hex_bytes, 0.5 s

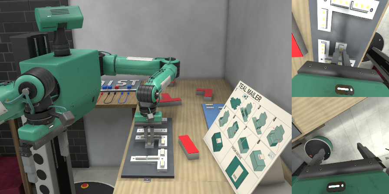R -260 384 603, 0 100 0, -36 0 -93, 110. L -9 570 1049, 0 100 0, -100 0 7, 11. Base. Camera 606, -1 34 94, 100 4 0

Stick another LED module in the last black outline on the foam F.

8008008008008008000007FE7FF81E800800800C96800800800
